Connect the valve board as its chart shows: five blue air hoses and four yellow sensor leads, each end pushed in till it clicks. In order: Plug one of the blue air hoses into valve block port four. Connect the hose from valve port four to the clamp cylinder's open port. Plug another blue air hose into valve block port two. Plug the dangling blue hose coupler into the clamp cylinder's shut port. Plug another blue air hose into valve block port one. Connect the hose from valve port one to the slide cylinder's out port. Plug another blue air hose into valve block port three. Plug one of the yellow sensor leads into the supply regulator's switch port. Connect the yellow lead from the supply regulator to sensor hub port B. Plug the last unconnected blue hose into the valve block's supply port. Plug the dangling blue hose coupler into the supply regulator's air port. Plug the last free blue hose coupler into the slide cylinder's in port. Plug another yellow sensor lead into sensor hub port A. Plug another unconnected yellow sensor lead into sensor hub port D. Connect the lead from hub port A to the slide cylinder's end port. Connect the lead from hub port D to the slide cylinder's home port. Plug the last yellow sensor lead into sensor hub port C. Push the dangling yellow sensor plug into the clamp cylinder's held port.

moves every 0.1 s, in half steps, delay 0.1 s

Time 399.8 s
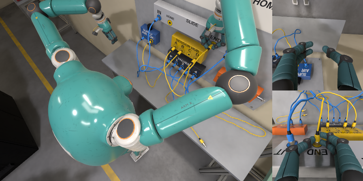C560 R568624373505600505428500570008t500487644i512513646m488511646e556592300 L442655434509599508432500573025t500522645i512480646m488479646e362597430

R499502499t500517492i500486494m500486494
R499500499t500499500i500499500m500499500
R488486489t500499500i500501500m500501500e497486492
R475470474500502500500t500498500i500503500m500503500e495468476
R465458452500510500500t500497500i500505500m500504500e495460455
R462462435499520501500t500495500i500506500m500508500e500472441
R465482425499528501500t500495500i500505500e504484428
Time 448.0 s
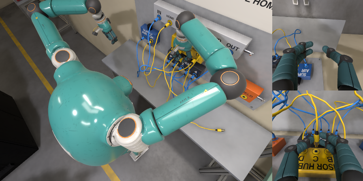C560 R543655384506600505426501567009t500484645i512511646m488509646e557600308 L442655434509599508432500573025t500522645i512480646m488479646e362597430

R516510515
R506504505
R501500501
hold
hold
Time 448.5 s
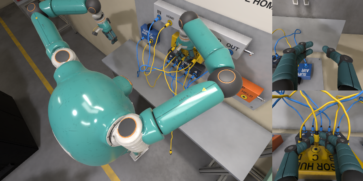C560 R546657387507600506425501567009t500484645i512511646m488509646e556603311 L442655434509599508432500573025t500522645i512480646m488479646e362597430

hold
hold
hold
hold
hold
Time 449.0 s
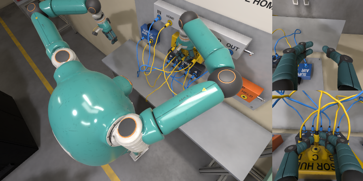C560 R546657387507600506426501567009t500484645i512511646m488509646e556603311 L442655434509599508432500573025t500522645i512480646m488479646e362597430

R506502505
R513504509
R513504509
R510504509
R507504507501500499500
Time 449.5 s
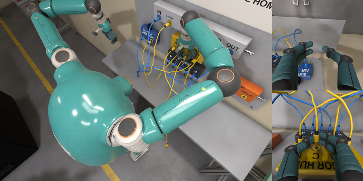C560 R548657389507600506426501567009t500484645i512511646m488509646e556603312 L442655434509599508432500573025t500522645i512480646m488479646e362597430

R507504507
R507502507
R506502508
hold
hold
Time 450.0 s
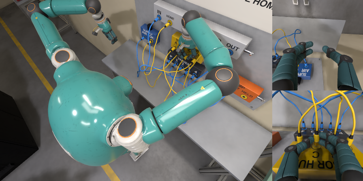C560 R549658390507600506426501567009t500483645i512511646m488509646e555604313 L442655434509599508432500573025t500522645i512480646m488479646e362597430

R503500503
hold
hold
hold
hold
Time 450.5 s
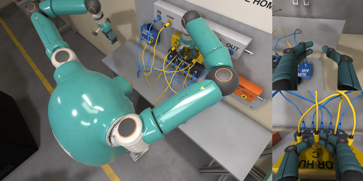C560 R549658390507600506426501567009t500483645i512511646m488509646e556604313 L442655434509599508432500573025t500522645i512480646m488479646e362597430

hold
R506500505
R509502508t500530483i500477488m500475487
R513502512t500533481i500475486m500474485
R516502515m500473485
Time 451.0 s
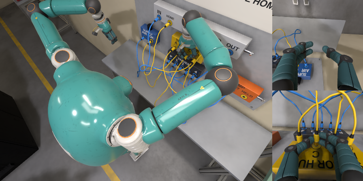C560 R550658391507600506425501567009t500484645i512511646m488509646e555604314 L442655434509599508432500573025t500522645i512480646m488479646e362597430

R519502518
R521502519t500533480i500475487
R521502516
R518504513
hold
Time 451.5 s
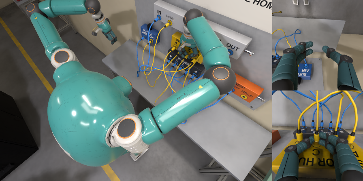C560 R551658392506600505425501566008t500484644i512511646m488509646e555605315 L442655433509599509432500573025t500522645i512480646m488479646e362597430

R515504513
R510502509
R504502504
R500502500
R497500497
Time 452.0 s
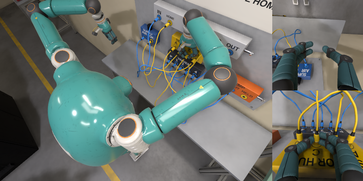C560 R551658392507600506426501567008t500484644i512511646m488509646e555605314 L442655434509599508431500573025t500522645i512480646m488479646e362597430

R497500497
hold
hold
hold
hold
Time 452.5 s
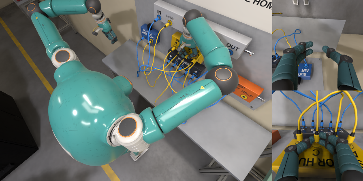C560 R551658392508599507426501567008t500484644i512511646m488509646e555605314 L442655434509599508432500573025t500522645i512480646m488479646e362597430

hold
hold
hold
hold
hold
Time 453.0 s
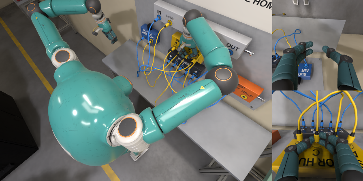C560 R551658392508599507426501567008t500484644i512511646m488509646e555605314 L442655434509599508432500573025t500522645i512480646m488479646e362597430

hold
hold
hold
hold
hold
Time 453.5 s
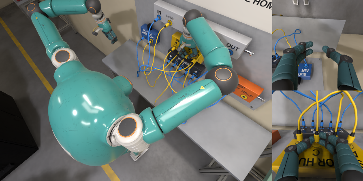C560 R551658392508599507426501567008t500484644i512511646m488509646e555605314 L442655434509599508432500573025t500522645i512480646m488479646e362597430

hold
hold
hold
hold
hold
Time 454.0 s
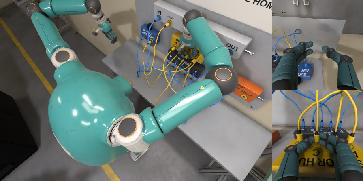C560 R551658392508599507426501567008t500484644i512511646m488509646e555605314 L442655434509599508432500573025t500522645i512480646m488479646e362597430

hold
hold
hold
hold
hold
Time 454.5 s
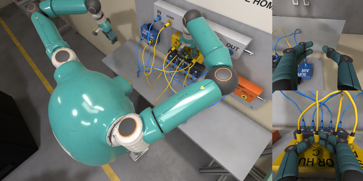C560 R551658392508599507426501567008t500484644i512511646m488509646e555605314 L442655434509599508432500573025t500522645i512480646m488479646e362597430

hold
hold
hold
hold
hold
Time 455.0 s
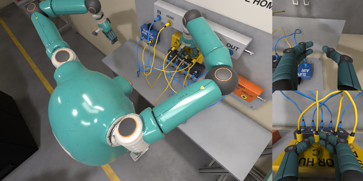C560 R551658392508599507426501567008t500484644i512511646m488509646e555605314 L442655434509599508432500573025t500522645i512480646m488479646e362597430

hold
hold
hold
hold
hold
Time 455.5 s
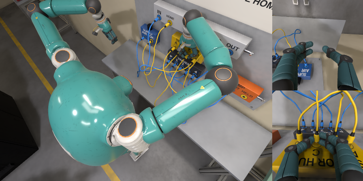C560 R551658392508599507426501567008t500484644i512511646m488509646e555605314 L442655434509599508432500573025t500522645i512480646m488479646e362597430

hold
hold
hold
hold
hold
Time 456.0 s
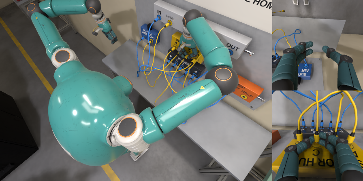C560 R551658392508599507426501567008t500484644i512511646m488509646e555605314 L442655434509599508432500573025t500522645i512480646m488479646e362597430

hold
hold
hold
hold
hold
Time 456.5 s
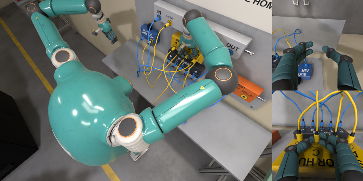C560 R551658392508599507426501567008t500484644i512511646m488509646e555605314 L442655434509599508432500573025t500522645i512480646m488479646e362597430

hold
hold
hold
hold
hold
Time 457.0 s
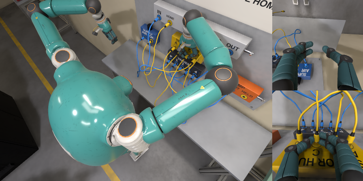C560 R551658392508599507426501567008t500484644i512511646m488509646e555605314 L442655434509599508432500573025t500522645i512480646m488479646e362597430

hold
hold
hold
hold
hold
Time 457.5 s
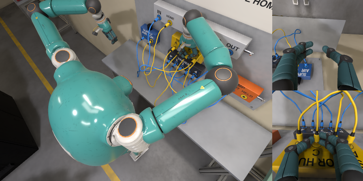C560 R551658392508599507426501567008t500484644i512511646m488509646e555605314 L442655434509599508432500573025t500522645i512480646m488479646e362597430

hold
hold
hold
hold
hold
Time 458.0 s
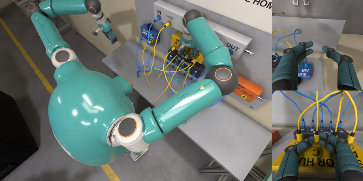C560 R551658392508599507426501567008t500484644i512511646m488509646e555605314 L442655434509599508432500573025t500522645i512480646m488479646e362597430

hold
hold
hold
hold
hold
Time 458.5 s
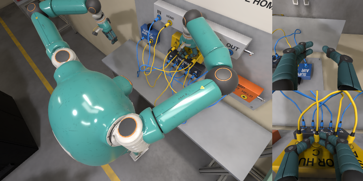C560 R551658392508599507426501567008t500484644i512511646m488509646e555605314 L442655434509599508432500573025t500522645i512480646m488479646e362597430

hold
hold
hold
hold
hold
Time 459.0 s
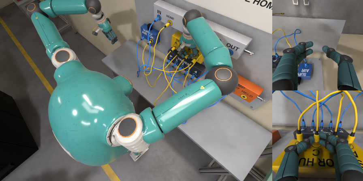C560 R551658392508599507426501567008t500484644i512511646m488509646e555605314 L442655434509599508432500573025t500522645i512480646m488479646e362597430

hold
hold
hold
hold
hold
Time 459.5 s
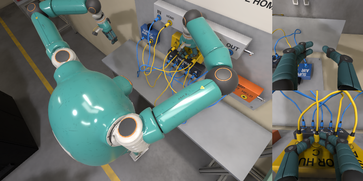C560 R551658392508599507426501567008t500484644i512511646m488509646e555605314 L442655434509599508432500573025t500522645i512480646m488479646e362597430

hold
hold
hold
hold
hold
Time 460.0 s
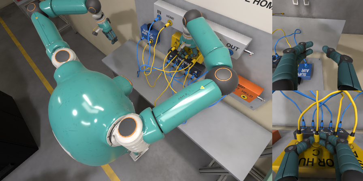C560 R551658392508599507426501567008t500484644i512511646m488509646e555605314 L442655434509599508432500573025t500522645i512480646m488479646e362597430

hold
hold
hold
hold
hold
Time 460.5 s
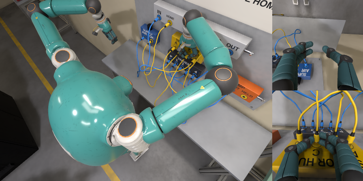C560 R551658392508599507426501567008t500484644i512511646m488509646e555605314 L442655434509599508432500573025t500522645i512480646m488479646e362597430

hold
hold
hold
hold
hold
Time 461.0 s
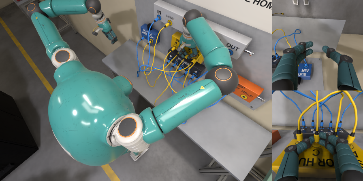C560 R551658392508599507426501567008t500484644i512511646m488509646e555605314 L442655434509599508432500573025t500522645i512480646m488479646e362597430

hold
hold
hold
hold
hold
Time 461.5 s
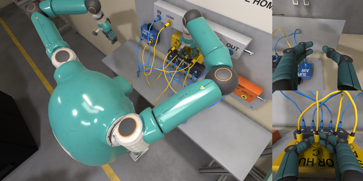C560 R551658392508599507426501567008t500484644i512511646m488509646e555605314 L442655434509599508432500573025t500522645i512480646m488479646e362597430

hold
hold
hold
hold
hold
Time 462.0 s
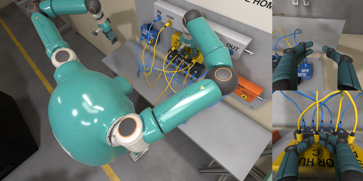C560 R551658392508599507426501567008t500484644i512511646m488509646e555605314 L442655434509599508432500573025t500522645i512480646m488479646e362597430

hold
hold
hold
R499502499t500527485i500480490m500478488
R499498499t500511496i500492497m500491497
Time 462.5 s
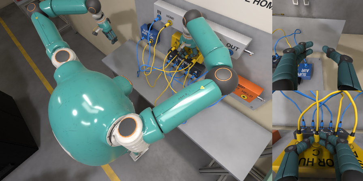C560 R551658392508599507426501567008t500484644i512511646m488509646e555605314 L442655434509599508432500573025t500522645i512480646m488479646e362597430

R488486489t500499500i500501500m500501500e500486492
R475470474t500498500i500502500m500502500e503476479
R458458451t500496500i500504500m500503500e508470461
R447456433499502501500t500494501i500508501m500511500e512470451
R445454423496508504500t500497501i500507501e510470450
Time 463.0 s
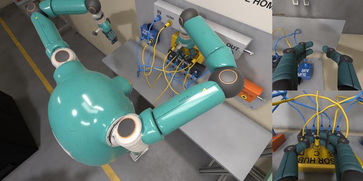C560 R542650382507599507426501567015t500481645i512514646m488513647e557598306 L442655434509599508432500573025t500522645i512480646m488479646e362597430

R447462419492516509500t500498501i500506501e508472453
R454470420488524513500
R464480427487528515500
R481490456491518510500e509514481
Re511538502
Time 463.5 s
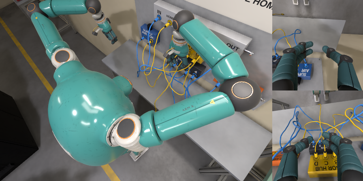C560 R532644364499600499439501579024t500479645i512520647m488520646e558594296 L442655434509599508432500573025t500522645i512480646m488479646e362597430

R499502499e512552516
R499502501e511554518
Re507552520
Re504552520
Re502554521
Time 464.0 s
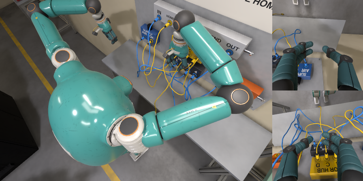C560 R531643363498600498439501579024t500479646i512520647m488520646e561609300 L442655434509599508432500573025t500522645i512480646m488479646e362597430

R501502493499504501500t500495500i500505500m500505500e502548513
R497504465495516509500e509524481
R493510437489526515500e515508448
R496520424487530518500
R504524425490530520500
